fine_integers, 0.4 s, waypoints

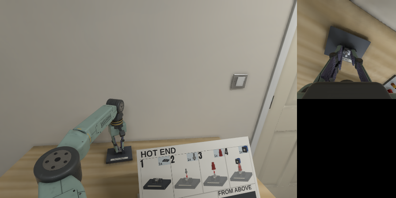R 882 72 865, 1 0 -100, 41 -91 0, 23. Base. Camera 248 -12 1373, 93 -12 -34, -13 -99 0
88209,7177,86517,30717,6544,107,2338,0,0,0

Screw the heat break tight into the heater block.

88252,7258,86496,25095,18933,97,2342,0,-1,0
